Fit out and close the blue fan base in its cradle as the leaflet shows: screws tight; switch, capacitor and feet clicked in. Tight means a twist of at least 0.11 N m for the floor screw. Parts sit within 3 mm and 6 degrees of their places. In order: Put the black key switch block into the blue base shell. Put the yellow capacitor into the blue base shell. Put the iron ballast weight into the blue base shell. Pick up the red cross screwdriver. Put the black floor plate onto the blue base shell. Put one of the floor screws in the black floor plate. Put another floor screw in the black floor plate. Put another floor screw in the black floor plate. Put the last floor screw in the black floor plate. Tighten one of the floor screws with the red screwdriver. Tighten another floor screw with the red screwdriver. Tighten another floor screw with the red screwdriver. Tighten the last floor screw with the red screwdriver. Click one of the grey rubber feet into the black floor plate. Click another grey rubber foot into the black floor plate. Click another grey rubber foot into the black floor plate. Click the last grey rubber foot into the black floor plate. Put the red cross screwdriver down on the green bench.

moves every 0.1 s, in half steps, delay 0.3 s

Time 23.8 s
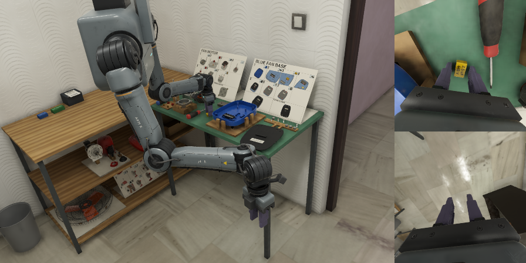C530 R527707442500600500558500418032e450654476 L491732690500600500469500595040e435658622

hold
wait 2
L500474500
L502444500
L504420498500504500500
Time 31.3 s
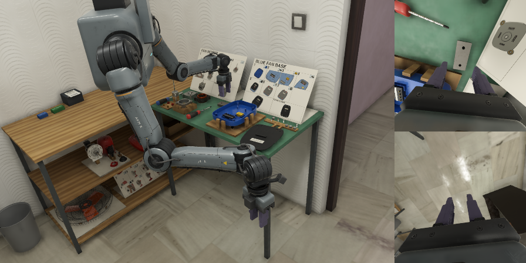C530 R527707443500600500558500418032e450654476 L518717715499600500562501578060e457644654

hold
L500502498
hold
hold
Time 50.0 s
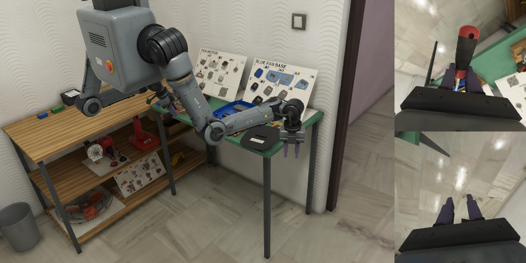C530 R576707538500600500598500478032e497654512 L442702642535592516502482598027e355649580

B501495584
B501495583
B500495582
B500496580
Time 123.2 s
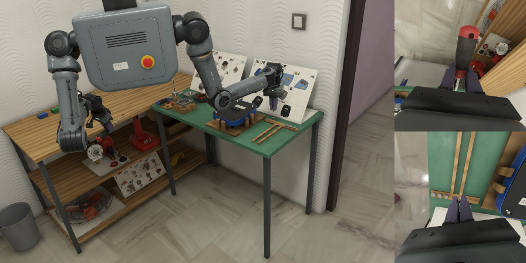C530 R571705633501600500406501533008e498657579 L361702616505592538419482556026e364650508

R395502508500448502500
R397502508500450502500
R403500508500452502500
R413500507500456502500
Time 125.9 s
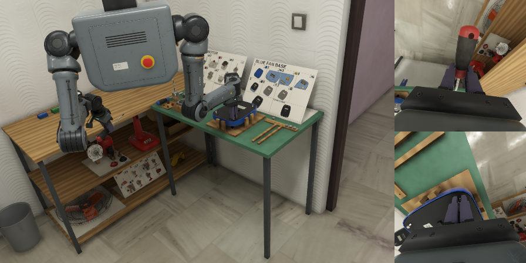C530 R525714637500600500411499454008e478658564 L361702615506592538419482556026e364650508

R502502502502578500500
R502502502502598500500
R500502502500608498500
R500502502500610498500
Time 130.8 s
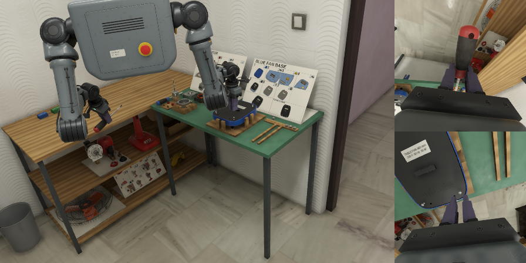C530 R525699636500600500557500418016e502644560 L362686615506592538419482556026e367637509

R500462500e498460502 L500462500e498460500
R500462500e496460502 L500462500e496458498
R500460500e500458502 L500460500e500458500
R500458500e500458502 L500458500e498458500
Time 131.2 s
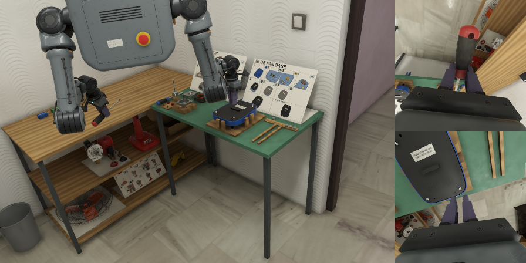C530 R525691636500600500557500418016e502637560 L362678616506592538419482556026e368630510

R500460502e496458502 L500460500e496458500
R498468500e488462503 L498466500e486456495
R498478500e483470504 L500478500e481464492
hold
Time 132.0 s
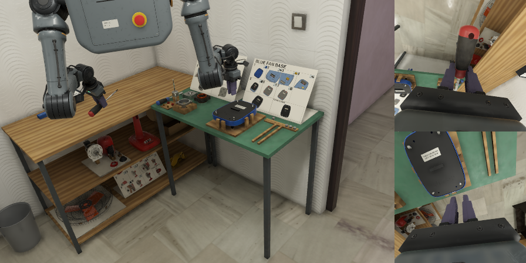C530 R524678637500600500557500418016e499622561 L361666616505592538419482556026e364614508

R476494504500476500539 L523500512510522505500
R449486507500450500500 L550500525521546510500
R425480509500430500500 L565502533528562517500
R414476512500418500500 L581502538536570522500e408484513
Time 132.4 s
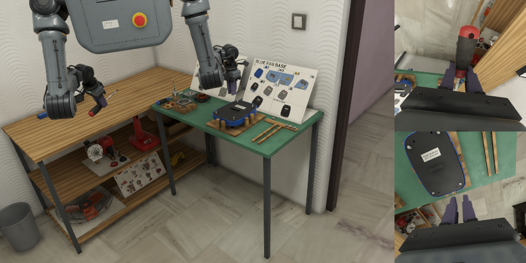C530 R523678637500600500563500422016e499622560 L364666617507591540423479561026e360613508

R408474513500412502500 L586502541541574528500e433490524
R404472513500408502500 L588502541545572533500e457500532
R402472514502408502500 L586502541547570537500e476508538
R404474513502410502500 L586502541548566539500
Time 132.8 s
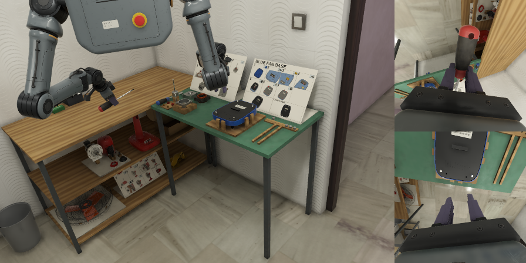C530 R507674639500600499593499463042e503621557 L378666624516583554459456580026e343611508

R404474515500410500500 L586500541552562541500
R404472515500408500500 L588500541554560546500
R408472515500412502500 L588498541556554548500
R414476514500418502500 L586498541557550550500
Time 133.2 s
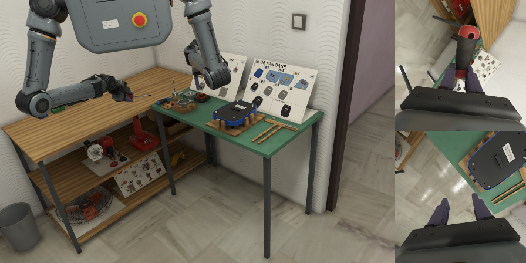C530 R484667642501600499592499539055e506621560 L399667634528564571522424561026e337613519

R431480511500436502500 L587500539561544552500
R451486507500456502500 L586500541561540554500
R476492504500476502500 L587500539561534556500
L585498539563528556500
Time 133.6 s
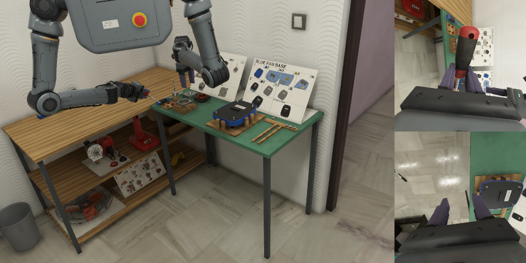C530 R467663644501600500558500582055e504621565 L415667642536546581562423516026e340617529

L583498534563524556500
L577498534559518554500
L562498526548512545500
L544498518533506531500
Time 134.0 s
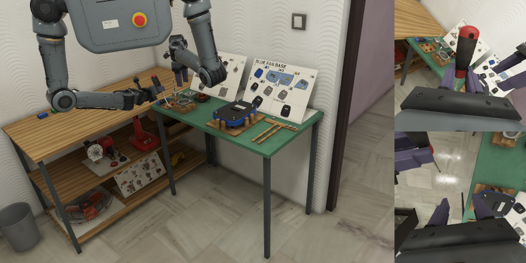C530 R462661645500600500544500590055e501622567 L434667650542522588586460469026e350621543

L521500508517502516500
L508500503506502505500
hold
hold
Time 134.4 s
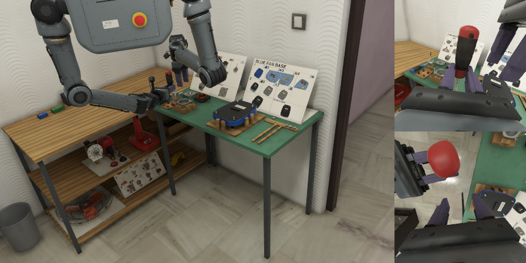C530 R462661645500600500545500589055e501622567 L447667655545506589590500455026e363622556

R483500508
R466500517
R460500522
R458500522
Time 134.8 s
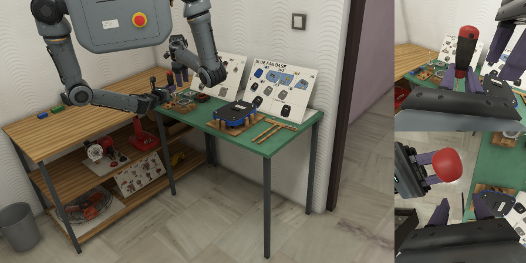C530 R462661645500600499545500589055e501622567 L447667655545506589589500455027e363622556

R458500522
R458500522
R462500518
R471500513
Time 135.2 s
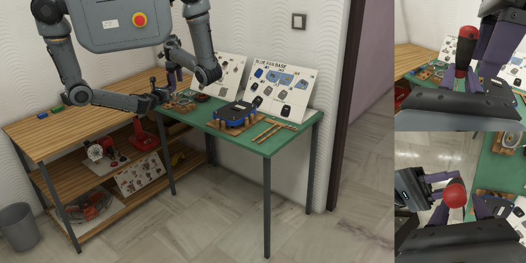C530 R452661650500600499545500589055e495622575 L447667656545506589589500455027e363622556

R485500509
L500500500
hold
R500500500502500500460
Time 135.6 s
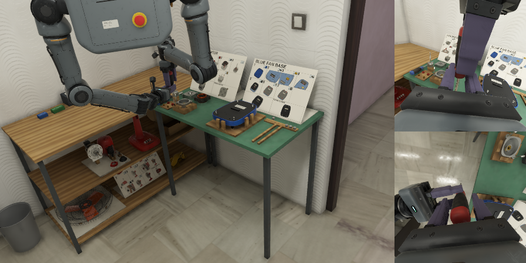C530 R445661653500600499545500589055e491621580 L446667656545506589589500455027e363622556

R500500500500500500460
R500500498500500500460
hold
R500500500500500500460
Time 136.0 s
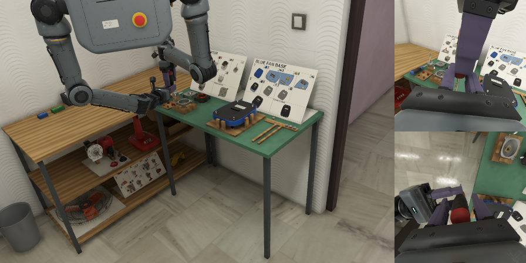C530 R445661653500600500545500589055e491621579 L446667656545506589589500455027e363622556

R500500500500500500469
R498498500500500500500
L500500500500498500500
R500500500
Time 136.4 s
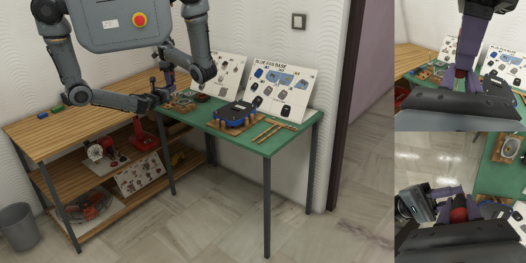C530 R445661653500600500544500590031e491621579 L446667656546506589589500454027e363622556

hold
hold
hold
hold
L500500500500498500523
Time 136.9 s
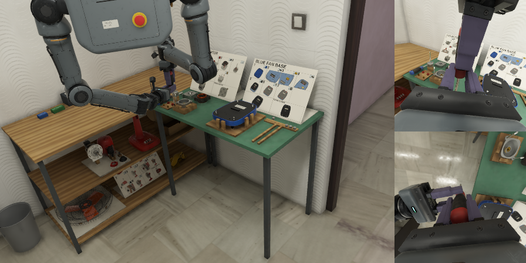C530 R446661653500600500544500590030e491621579 L446667655545506589589500455026e363622556

hold
hold
hold
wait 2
L493500487
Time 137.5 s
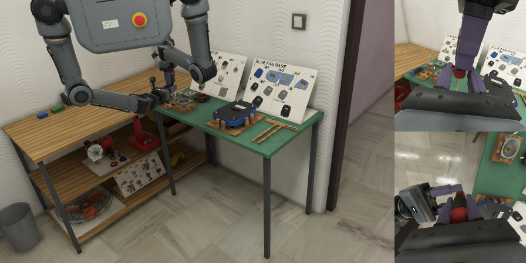C530 R445661653500600500545500590030e491621579 L446667655545506589589500455050e363622556

L482498462
L461498444
L440498438500494500500
L419496462500486500500
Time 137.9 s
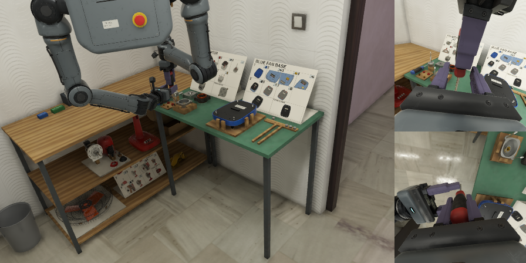C530 R446661654500600500545500590030e491621579 L445667652544506589590500455049e361622553

L404498499500478500500
R514500503500492500500 L393500528502472500500
R540502506500476500500 L392502534502470500500
R567504509500458500500 L392502532500470500500
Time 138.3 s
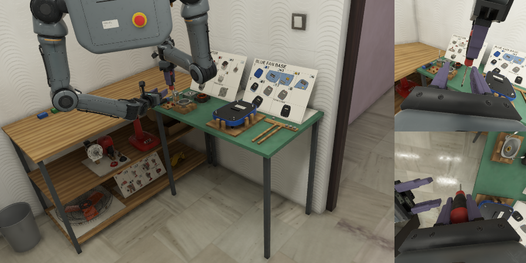C530 R445661653500600500545500590030e491621579 L428666644536507593593500464049e350621544

R585506512500446500500 L392502532500470500500
R595506513500438500500 L390502531500470500500
R601506514500436500500 L395502530500472500500
R603508514500436498500 L409502525500476500500
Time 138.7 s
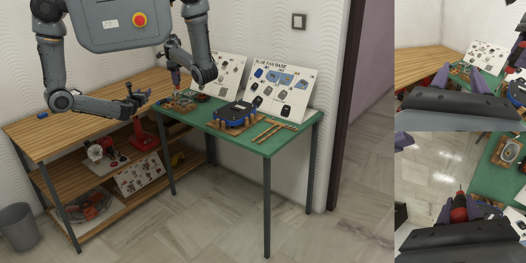C530 R458662655500600500517500599030e493622574 L404667651514506599599500486049e347621541

R603508516500434498500 L432502519500480500500
R603508514500434500500 L459500512500488500500
R601506514500436500500 L483500504
R601506514502436498500 L496500500500498500500
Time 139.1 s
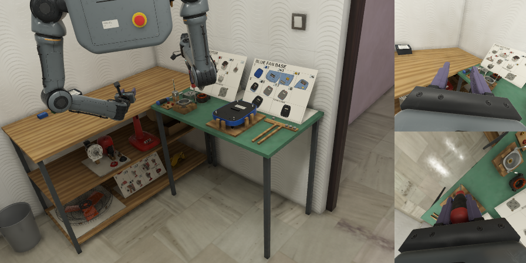C530 R481664658500600500468500595030e491622570 L384667657496506600600500504049e346620541

R603506516506434497500 L502500500
R603506516506434497500
R601506516502434496500
R601506516498436498500
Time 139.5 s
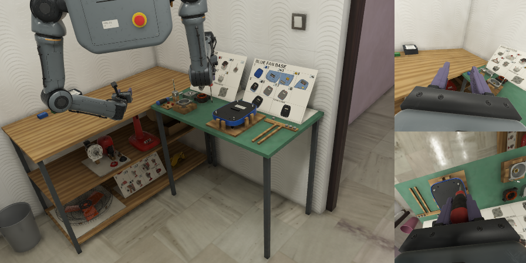C530 R504666662500600502427499568030e489622572 L382667657494506600600500506049e346620541

R603506514496436500500
R601506514494434499500
R601506514496434500500
R599504514500438500500
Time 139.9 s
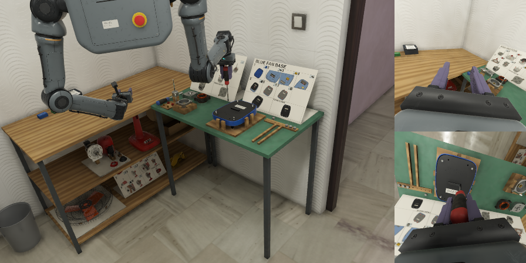C530 R526667665500600502403499525030e491621581 L382667657494506600600500506049e346620541

R591504511502442500500
R573506509500454498500
R552510507500468498500
R528510505500482500500
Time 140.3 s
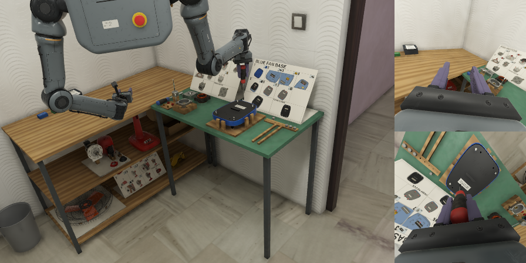C530 R547669668499600500402499478030e501617592 L382667657494506600600500506049e346620541

R510506501500494500500
hold
hold
hold
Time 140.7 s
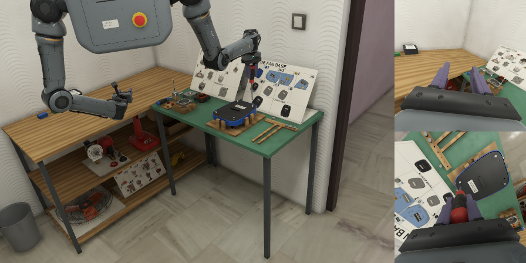C530 R555671669500600500407499463030e507615594 L382667657494506600600500506049e346620541

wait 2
R500502500
R500506500
R500510500
R502512500
R502510500
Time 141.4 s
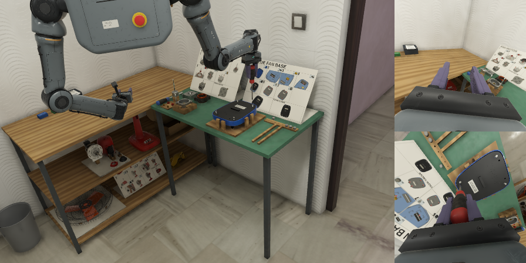C530 R555671669500600500407500463030e507615594 L382667658494506600600500506049e346620541

R502510500
R500512500
R500510498
R502510500
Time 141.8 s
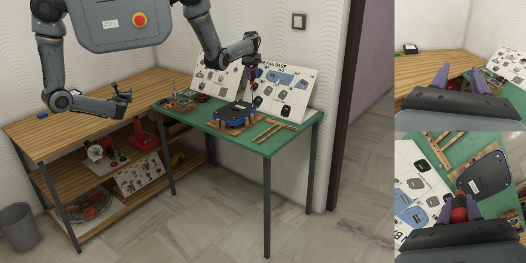C530 R555673669500600500407500463030e508615594 L382667658494506600600500506049e346620541

R502510500
R500510500
R500510500
R500510500
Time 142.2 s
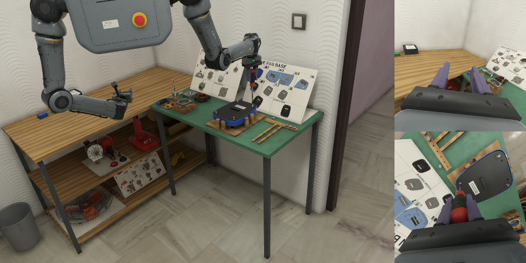C530 R555676669500600500407500463030e509615593 L382667657494506600600500506049e346620541

R500510500
R500512500
R500500500
hold
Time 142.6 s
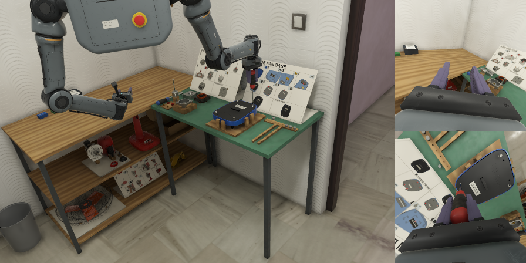C530 R555678669500600500407500463030e510615593 L382667658494506600600500506049e346620541

hold
hold
hold
hold
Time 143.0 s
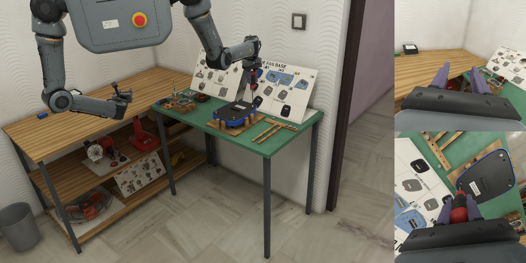C530 R555679669500600500407500463030e509615593 L382667657494506600600500506049e346620541

R500500500500504500500
R500504500500522500500
R498506500500546500500
R498506498500576500500
R498502498500598500500
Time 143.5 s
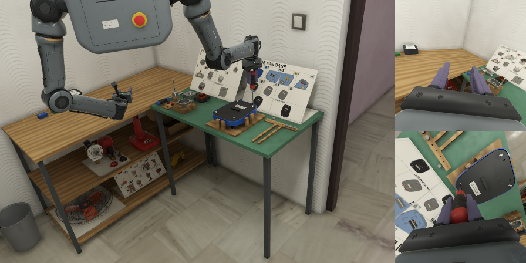C530 R555679669500600500406500466030e509615593 L382667658494506600600500506049e346620541

R498502498500608500500
R498504498500610500500
R498504500500610502500
R500504498500610502500
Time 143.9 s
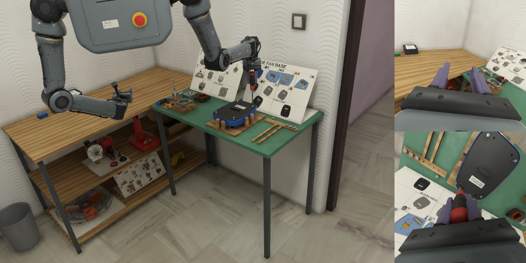C530 R555679669500600500404500527030e506616592 L382667658494506600600500506049e346620541

R498504500500610502500
R498502498500610500500
R498504500500610500500
R500504500502610502500
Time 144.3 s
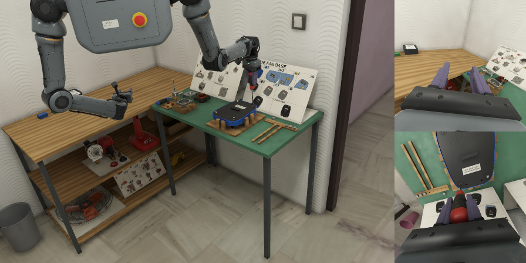C530 R555679669500600500455500589030e505615594 L382667658494506600600500506049e346620541

R500504500502608502500
R500504500500608500500
R500504500500610500500
R500504498502610500500
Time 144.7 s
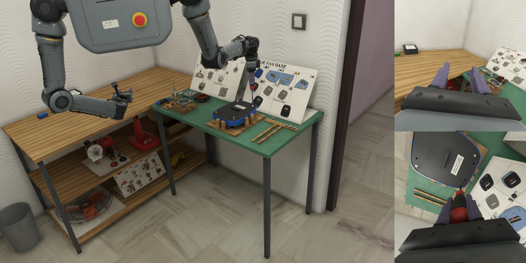C530 R555679668500600500536500593030e504614599 L382667658494506600600500506049e346620541

R500504500502608498500
R500504500500608498500
R500504500500610500500e486476543
R500504500500610500500
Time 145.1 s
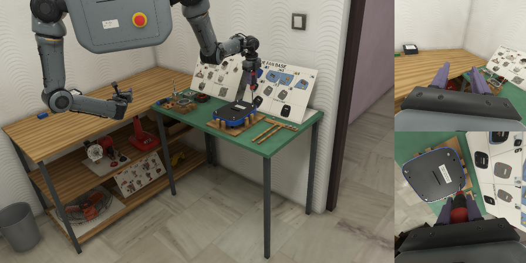C530 R555680668500600500593500536030e502610607 L382667658494506600600500506049e346620541

R500504498500610500500
R500502498500604498500
R498502498500586498500
R500502500500562500500
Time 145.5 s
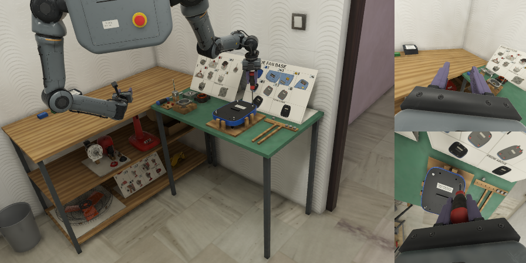C530 R555680669500600500589500455030e499604617 L382667658494506600600500506049e346620541

R500502500500532500500
R500502500500510500500
hold
hold
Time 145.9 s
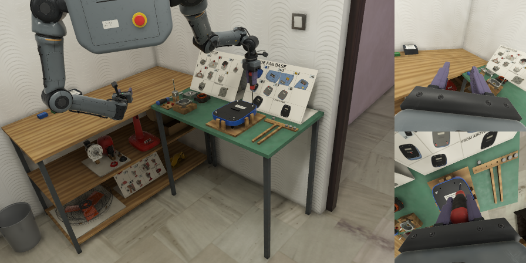C530 R555680669500600500550500413030e497600621 L382667658494506600600500506049e346620541

R500496500e505504494
R500490500500494500500
R500490500500476500500
R502494502500452500500
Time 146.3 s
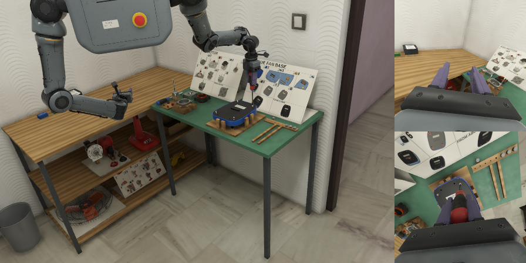C530 R555680669500600500548500412030e497601621 L382667658494506600600500506049e346620541

R502500500500422500500
R502500500500400500500
R500500500500392500500e516528459
R500500500500390500500
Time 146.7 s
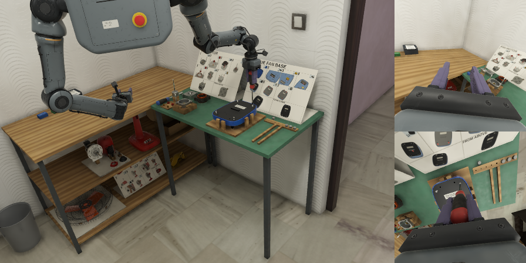C530 R554678669500600500564500423030e498602620 L382667658494506600600500506049e346620541

R500500498500390502500
R500500500502392502500
R500500500502392500500
R500500500500390500500
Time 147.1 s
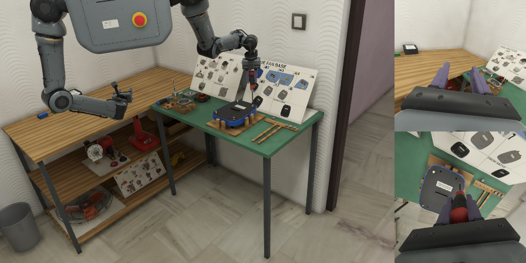C530 R555678668501600499600499502030e502608610 L382667657494506600600500506049e346620541

R502498500500390500500
R502498500502392500500
R500500500502392502500
R500500500500390500500
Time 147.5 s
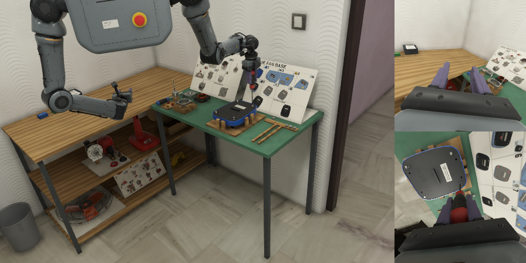C530 R554679668500600499573500568030e504612603 L382667657494506600600500506049e346620541

R502500500500390500500
R500500500500392500500
R500500500502392500500
R500500500500390502500
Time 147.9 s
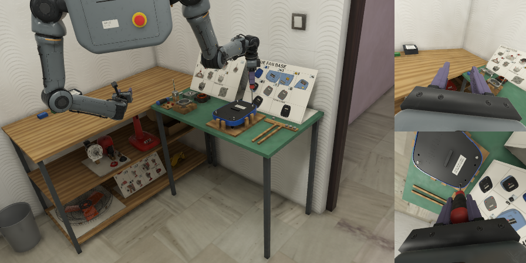C530 R555678669500600500498500600030e504615596 L382667658494506600600500506049e346620541

R500500500500392502500
R502498502502392500500
R500498500500390500500
R500500500500390500500
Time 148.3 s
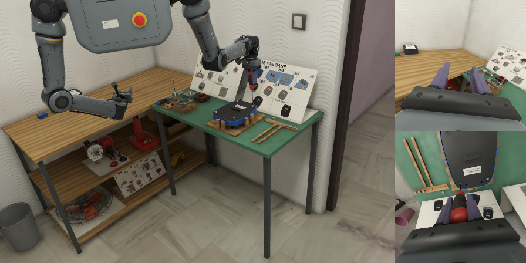C530 R555679668500600499418500557030e506616593 L382667657494506600600500506049e346620541

R500500502500392500500
R500500500500392500500
R500498500500390500500
R500498500500390502500
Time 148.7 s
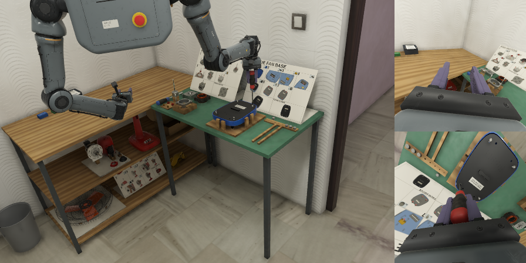C530 R555678668500600500403500477030e508615592 L382667658494506600600500506049e346620541

R500500500500392502500
R502500500500392500500
R500500500500390500500
R500498500500394502500
